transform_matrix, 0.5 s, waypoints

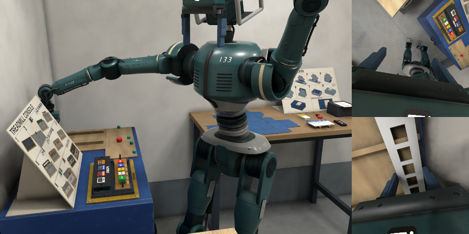R 481 -651 930, 8 -5 -100, 81 -57 10, 58. L 379 172 1385, 0 0 -100, 0 -100 0, 110. Base. Camera 1129 798 1472, -68 -67 -30, -70 72 -2
right matrix: 0.575 0.814 0.081 0.481 0.818 -0.572 -0.055 -0.651 0.001 0.098 -0.995 0.930; gripper: 0.058
left matrix: 1.000 0.000 0.001 0.379 0.000 -1.000 0.000 0.172 0.001 0.000 -1.000 1.385; gripper: 0.110
base: 0.000 0.000 0.000

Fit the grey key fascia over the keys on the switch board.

right matrix: 0.575 0.814 0.080 0.475 0.818 -0.572 -0.055 -0.646 0.001 0.097 -0.995 0.963; gripper: 0.054
